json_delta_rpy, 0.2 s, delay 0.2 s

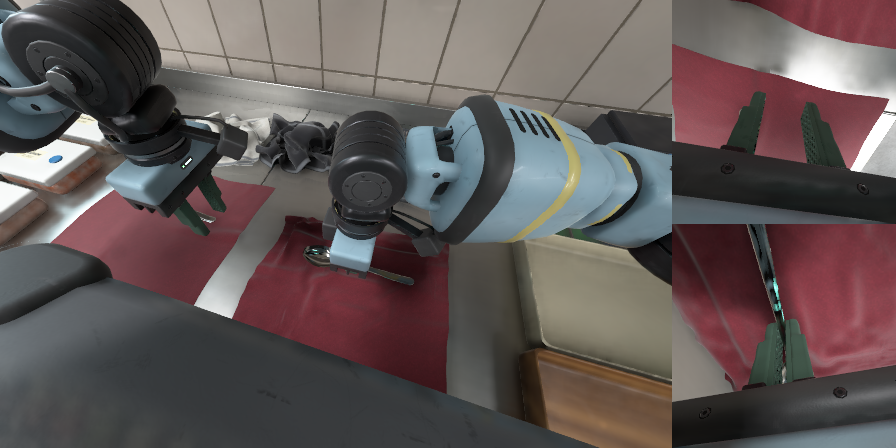R 375 48 30, 0 1 -100, -100 -3 0, 6. L 348 267 104, 0 0 -100, -100 0 0, 35. Base. Head 17 54. Camera 194 22 392, 56 17 -81, 30 -95 0

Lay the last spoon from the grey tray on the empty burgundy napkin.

{"right": {"position": {"x": 0.1, "y": -0.1, "z": -1.3}, "grip": 0.00}}
